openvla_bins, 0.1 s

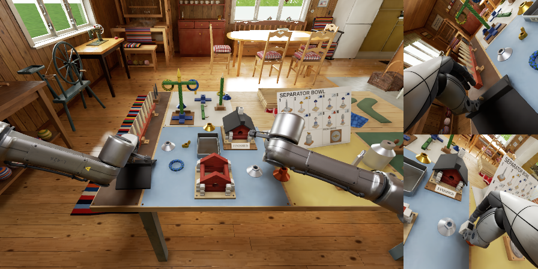R 253 80 704, 0 79 61, 34 -57 74, 6, tips 16 34 133, 18 65 135, 7 48 68, -11 46 60. L -286 86 751, -26 60 75, 4 79 -62, 33, tips 15 -26 134, 26 -76 135, 7 -75 135, -11 -43 71. Base. Head 0 38. Camera 648, 0 -79 -62

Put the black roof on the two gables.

128 128 128 128 128 128 0 128 128 128 128 128 128 128 128 128 128 128 128 128 133 132 128 128 128 81 128 128 128 128 128 128 128 128 128 128 128 128 128 128 128 128 128
